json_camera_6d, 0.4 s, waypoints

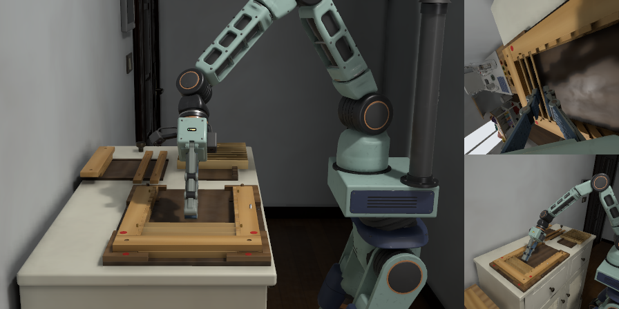R -83 107 1315, 0 90 -43, -2 43 90, 13. Base. Camera 480, 1 -97 -25
{"arm": {"position": [-0.083, 0.107, 1.315], "rotation": [-1.000, -0.006, -0.015, -0.016, 0.432, 0.902], "gripper": 0.013}, "base": [0.000, 0.000, 0.000]}

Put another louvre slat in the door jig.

{"arm": {"position": [-0.074, 0.041, 1.460], "rotation": [-1.000, -0.004, -0.020, -0.021, 0.228, 0.973], "gripper": 0.013}, "base": [0.000, 0.000, 0.000]}
